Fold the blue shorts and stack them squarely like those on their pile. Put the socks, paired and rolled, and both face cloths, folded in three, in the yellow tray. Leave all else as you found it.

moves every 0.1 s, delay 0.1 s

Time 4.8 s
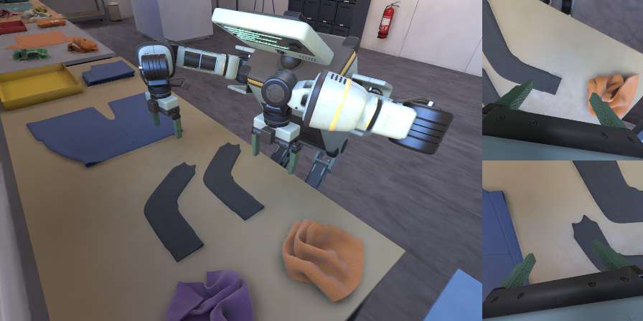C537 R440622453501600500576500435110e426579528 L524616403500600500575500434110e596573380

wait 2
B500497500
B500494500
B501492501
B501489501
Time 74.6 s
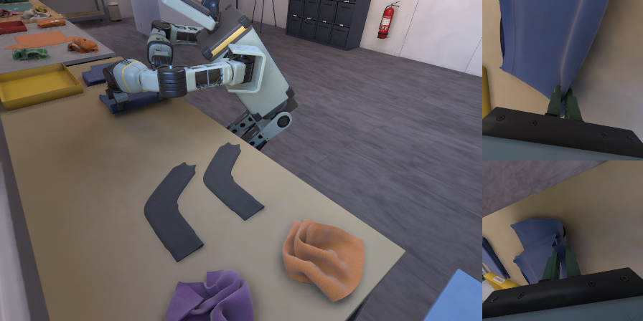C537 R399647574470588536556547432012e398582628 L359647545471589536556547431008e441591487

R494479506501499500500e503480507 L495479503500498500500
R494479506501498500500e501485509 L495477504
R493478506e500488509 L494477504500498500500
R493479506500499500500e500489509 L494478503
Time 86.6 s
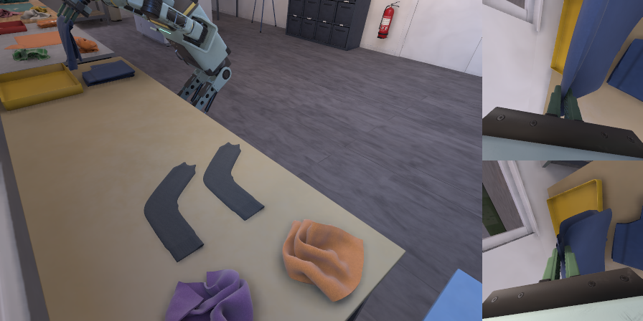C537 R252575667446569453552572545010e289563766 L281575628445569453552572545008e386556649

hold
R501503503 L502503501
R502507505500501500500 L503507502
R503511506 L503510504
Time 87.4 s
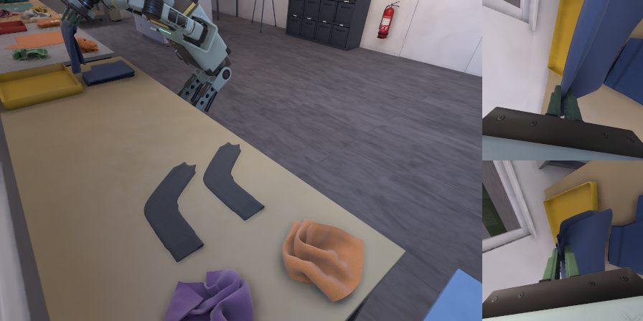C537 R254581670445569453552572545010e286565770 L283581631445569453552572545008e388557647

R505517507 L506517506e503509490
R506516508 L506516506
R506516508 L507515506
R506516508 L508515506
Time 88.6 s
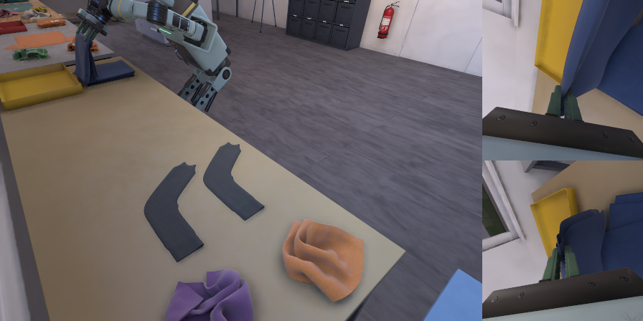C537 R263599679445569453552572545010e280571781 L292600640445569453552572545008e394563638

R511514510 L512515508
R511514510 L512515508
R511514509 L512515509
R511514509 L513514509
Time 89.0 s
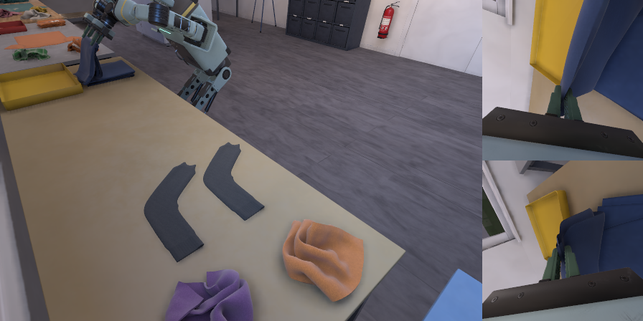C537 R268606684445569453552572545010e278573784 L298606644445569453552572545008e397564636

R512515510 L513514509
R512514511 L513514509
R512514511 L513515509e503501498
R512513510 L513515509500499500500e502500499
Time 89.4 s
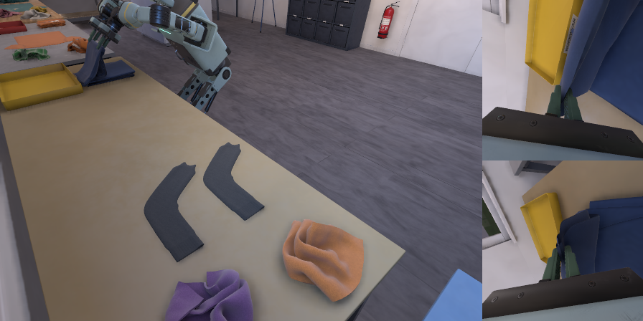C537 R274612688445569453552572545010e277575786 L303612649445569453553572545008e398566634

R512513510 L513514509
R512514510 L513513509499500500500
R512514510499500501500e499502504 L512513509
R512513510 L512513509
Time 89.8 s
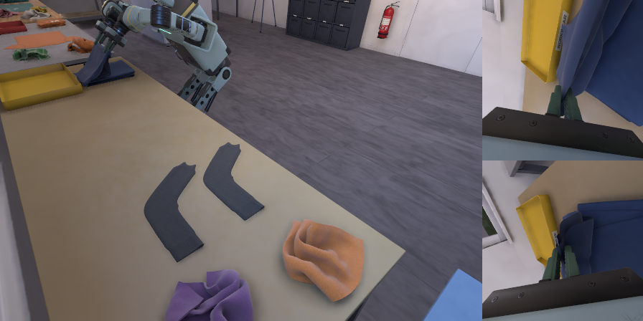C537 R278617691445569453552572545010e276577788 L308617652445569453552573545008e399566633

R512512510 L512513509
R511513509 L511513508
R510513509 L511513507
R510512509 L511513507500499501500
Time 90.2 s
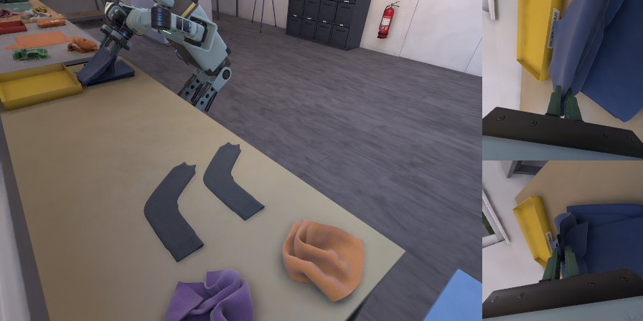C537 R283623695445568452552573544010e276579789 L313623656445568453552573544008e400568632

R510512508 L510512508
R510513508 L510512508
R510513509 L510513507499500500500
R510512508500500501500 L510513507e497501501
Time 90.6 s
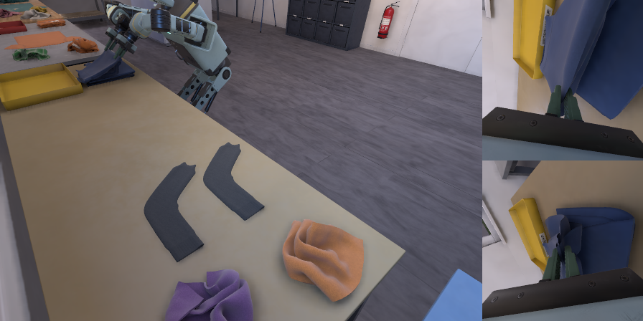C537 R288629699445568452552573544010e275581789 L318629660444568452551573545008e399570632

R510513508 L510513508
R509513508 L510512507
R509512508499501500500e500504497 L510513507
R509512507e500504496 L509511506
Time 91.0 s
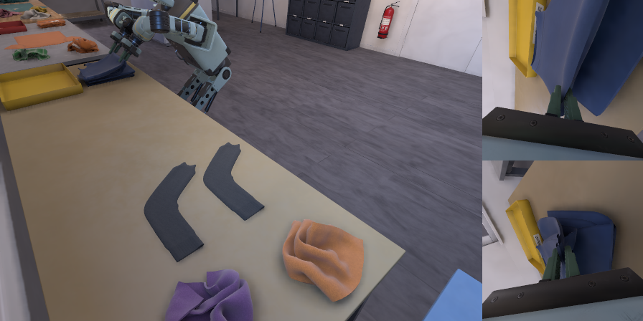C537 R292634703444567452551574544010e274584788 L322634663444568452551574544008e397572632

R508511507e500503497 L508511506
R507510506e499504498 L507510506499500501500
R507509506 L507509505
R506508505 L506507504
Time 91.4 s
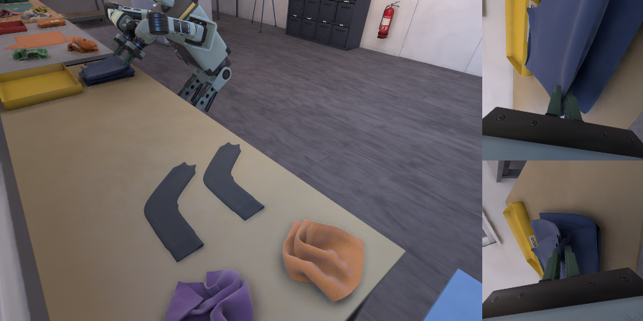C537 R296639706444567452551574543010e274586787 L325639666443567452551575543008e395574632

R505506504 L505506503
L503503502
R501501501
hold
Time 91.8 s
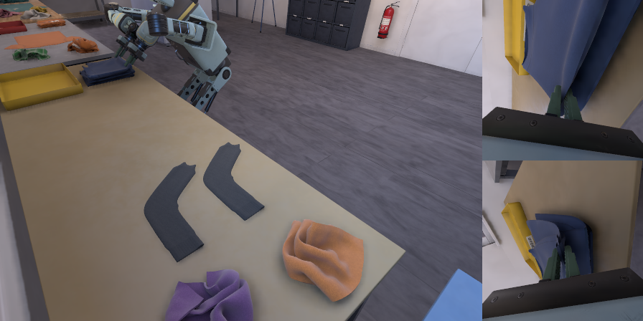C537 R297641707444567452551574543010e274587786 L327641667443567452551575543008e394575632

hold
R499501502 L499501501
R497502503 L498502502
R496502503 L497502503
R497502503 L497502502
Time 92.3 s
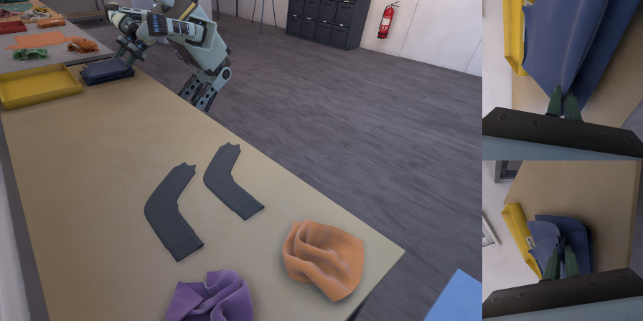C537 R297641707444567452551574543010e274588787 L327642668443567452551575543008e393576633

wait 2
R499500501
hold
R499500501500500501510 L499500500500500500510
R499499500500500501507 L499499499500500500508
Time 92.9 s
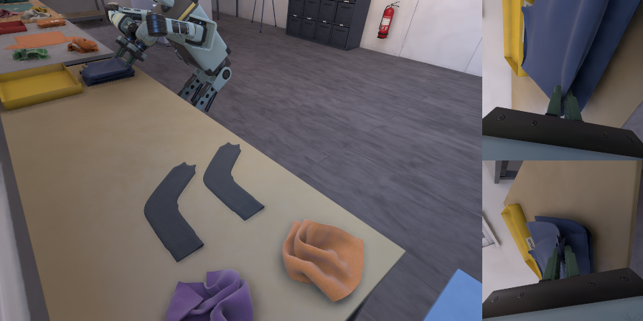C537 R296642708444567452551574543010e274588788 L326642668443567452551575543008e392576633

R498498499501500500512 L498498499500500500514
R497496498 L497496498
R497497498500500500511 L497496498500500500514
R498497498 L498496498
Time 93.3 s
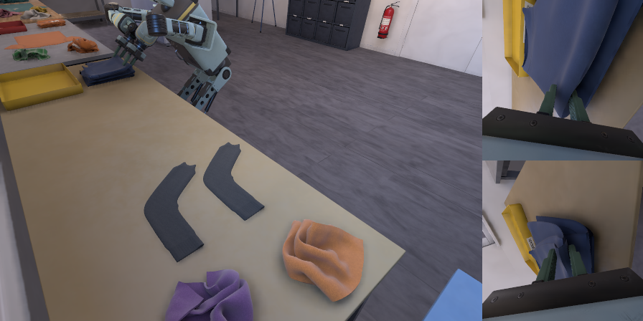C537 R296641708443567452551574544024e274588788 L325641668443567452551575543024e393576633

R499497499 L499497499
R503497502 L503497502
R508497506 L508497506
R512496509 L512497509
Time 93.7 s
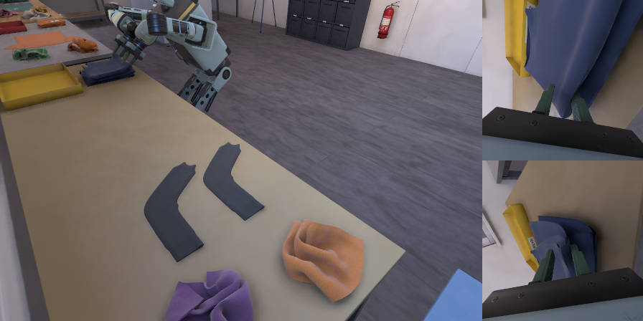C537 R295640707443567452551574544032e274587789 L325640668443567452551574543032e393575633

R513496510 L513496510
R511495509e501493498 L511495509e499499501
R508494507501500499503 L508494507501500499503e501491503
R505490504504500496500 L505490504504499495500
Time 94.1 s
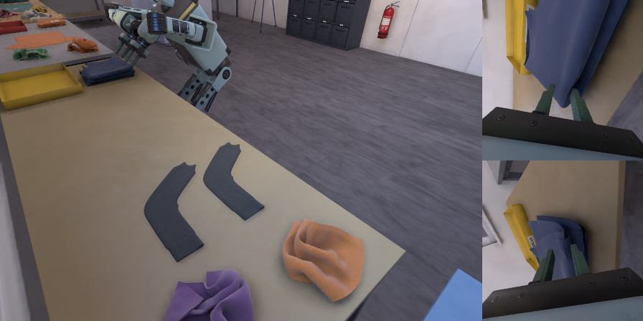C537 R300638711443567452551574544032e274585788 L330638671443567452551575543032e393574633

R502486502507500492500 L502485502507500492500
R501479500509500490500 L501479502509500491500
R500474500509501490504 L501473502510500490504
R500471501509501491500 L500471502510500490500
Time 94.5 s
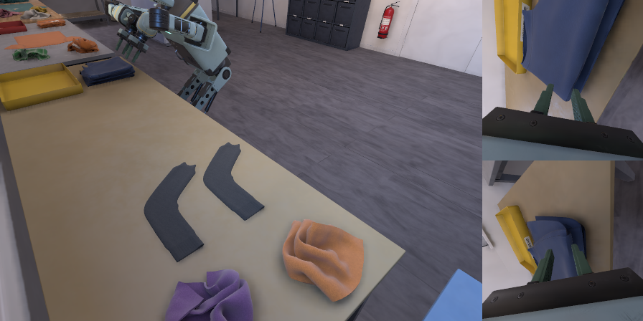C537 R302632713451576459558565550035e275580790 L331631673450576458557565549035e398569633

R500471501509500490503 L500471502509501490503e509500495
R501475501509500490500 L501475501509501490500e504505496
R501481501508500491500 L501482500508500491500e503501498
R501490500505500494500 L501490500505500495500
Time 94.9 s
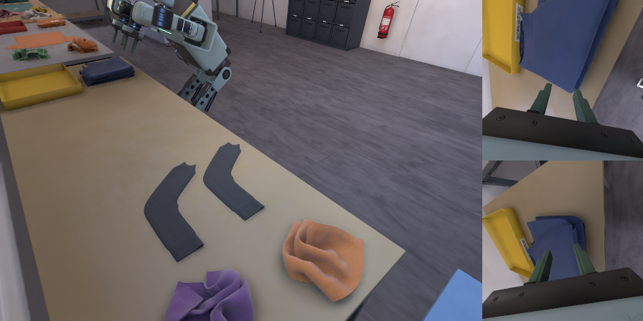C537 R302619713462588470566548557042e277573792 L332619674463588470567548557042e402567632

L500496501502500498500
R500500500
hold
hold
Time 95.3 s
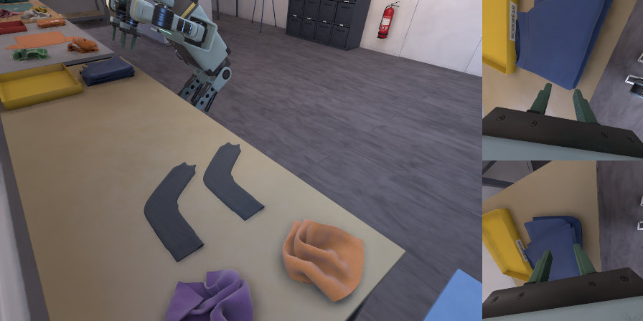C537 R302617713467591474569542559042e277572792 L332617674467591474569542559042e402567632

hold
B500502500
B500503499
B499504499
B499505499
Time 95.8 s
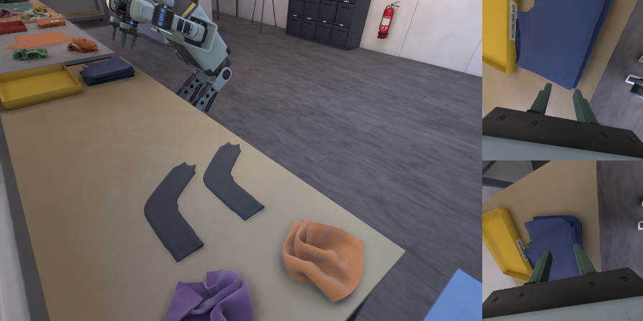C537 R303617713467591474569542559042e278572791 L332617673467591474569542559042e403567631

B499507499
B499508498
B499508498
B499509498
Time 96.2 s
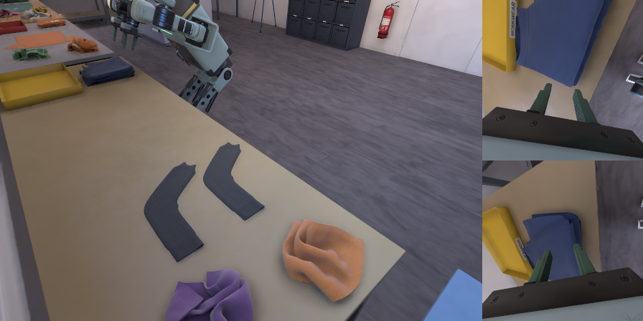C537 R305617711467591474569542559042e280572790 L334617671467591474569542559042e404567629

B499511498
B499512497
B499513497
B499514497
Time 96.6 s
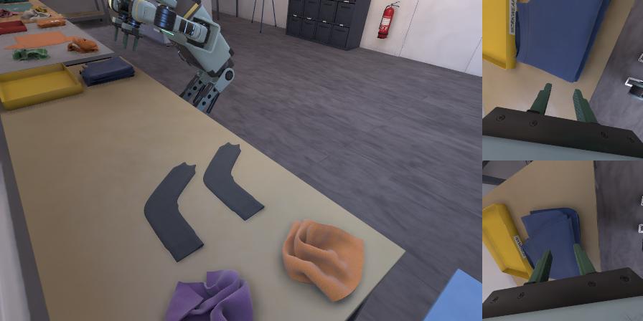C537 R308617708467591474570542558042e283572788 L337617668467591474570542558042e406567626

B498515497
B498517496
B498518496
B498519496
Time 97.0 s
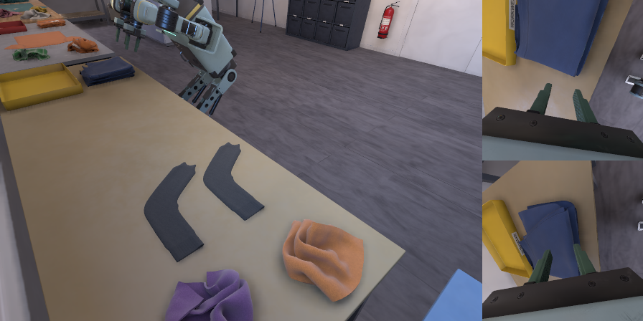C537 R312617705466591475570542558042e288572784 L341617664466591475570542557042e410567621

B498519496
B498520495
B498522495
B497523495
